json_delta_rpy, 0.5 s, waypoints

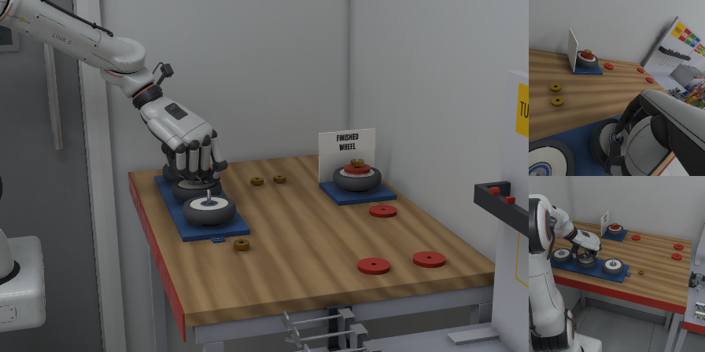R 513 91 50, 10 12 -99, 66 -75 -3, 12, tips 24 43 155, 25 88 157, 9 64 89, -14 61 79, -31 60 72. Base. Camera 219 -1579 590, 24 92 -30, 97 -26 -2

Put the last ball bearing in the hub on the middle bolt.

{"arm": {"position": {"x": 0.5, "y": -0.9, "z": 6.1}, "rotation": {"roll": -0.1, "pitch": 0.1, "yaw": 0.7}, "grip": 0.10, "thumb": {"thumb_x": -0.1, "thumb_y": -1.3, "thumb_z": -0.1}, "index": {"index_x": -0.2, "index_y": 1.2, "index_z": 0.2}, "middle": {"middle_x": 0.0, "middle_y": 0.0, "middle_z": -0.2}, "ring": {"ring_x": 0.1, "ring_y": -0.7, "ring_z": 0.0}, "little": {"little_x": 0.1, "little_y": 0.6, "little_z": 0.0}}, "base": {"forward": 0.2, "left": 0.0, "turn_left": 0.0}}
